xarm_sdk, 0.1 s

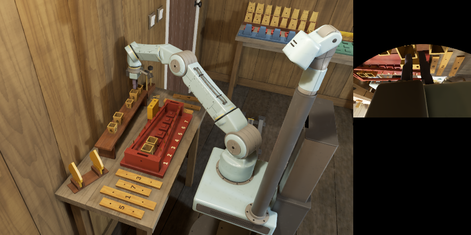R 676 -265 169, -1 8 -100, 15 -98 -8, 13. Base. Camera 59 870 979, 24 -75 -62, -94 -35 5
arm.set_servo_cartesian([676.4, -264.6, 169.3, -175.5, 0.1, 8.9])
arm.set_gripper_position(153)
base.move(0.0, 0.0, 0.0)

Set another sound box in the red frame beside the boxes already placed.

arm.set_servo_cartesian([676.5, -263.2, 152.3, -175.5, 0.1, 9.1])
base.move(0.0, -0.1, 0.0)
